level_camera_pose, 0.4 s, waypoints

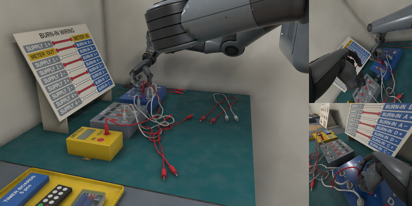R -53 350 1124, 21 83 -52, -97 9 -25, 2, tips 16 33 108, 25 57 110, 6 45 63, -14 43 56. L 29 164 970, -24 96 11, 71 25 -66, 7, tips 17 -30 108, 25 -63 109, 6 -44 75, -13 -40 66. Base. Camera 424, 0 35 94, 100 0 0
R487588531521583448403509475002t500500500i500500500m500500500r500500500 L507541493476596511571525434007t500500500i500500500m500500500r500500500 B500500500

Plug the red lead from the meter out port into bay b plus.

R487584531505598479403500477005t501499499i500504499m500500506r500499505 L507541492476596511571525434007
